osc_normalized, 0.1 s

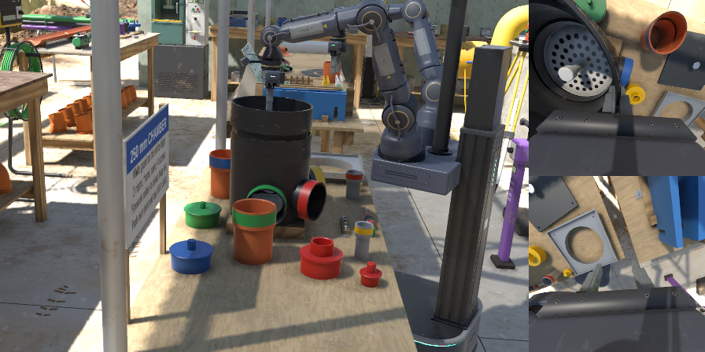R 523 -261 1060, 0 0 -100, 19 -98 0, 54. L 425 435 1019, 0 1 -100, 62 -78 0, 5. Base. Camera -610 2171 1420, 49 -82 -30, -85 -53 4

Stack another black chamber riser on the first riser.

[-0.002, -0.002, 0.000, 0.000, 0.000, 0.000, 0.02, 0.001, 0.003, -0.031, 0.000, 0.000, 0.000, 0.98, 0.000, 0.000, 0.000]
